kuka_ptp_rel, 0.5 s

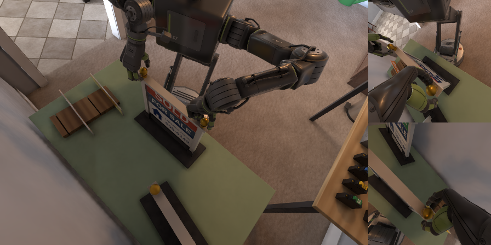R joints 142 28 -114 121 114 -74 90, 339 -72 378, -34 4 -94, 93 -14 -34, 41, tips 15 19 124, 24 74 126, 7 75 125, -10 41 64, -21 39 59. L joints 123 44 -110 91 130 -91 -83, 441 218 377, 22 27 -94, 58 74 35, 41, tips 15 -19 124, 24 -75 126, 6 -75 125, -10 -40 65, -22 -40 57. Torso joints 362. Base. Camera 756 210 961, -43 -8 -90, -38 92 10

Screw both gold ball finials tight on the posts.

R: PTP_REL {A1 -0.13, A2 0.12, A3 -0.09, A4 0.71, A5 -0.36, A6 0.47, A7 0.31}
R: GRIP(16.4)
R: SET_thumb({thumb_x 0.4, thumb_y 13.4, thumb_z 0.0})
R: SET_index({index_x 0.0, index_y -13.2, index_z 0.0})
R: SET_middle({middle_x 0.0, middle_y -13.0, middle_z 0.1})
R: SET_ring({ring_x 0.0, ring_y -0.5, ring_z 1.1})
L: PTP_REL {A1 -0.38, A2 0.02, A3 -0.06, A4 0.02, A5 -0.22, A6 0.27, A7 0.16}
L: GRIP(16.7)
L: SET_thumb({thumb_x 0.6, thumb_y -12.1, thumb_z 0.0})
L: SET_index({index_x 0.0, index_y 14.0, index_z 0.1})
L: SET_middle({middle_x 0.0, middle_y 12.3, middle_z 0.0})
L: SET_ring({ring_x 0.1, ring_y 0.0, ring_z 1.2})
L: SET_little({little_x 0.6, little_y 0.7, little_z 2.7})
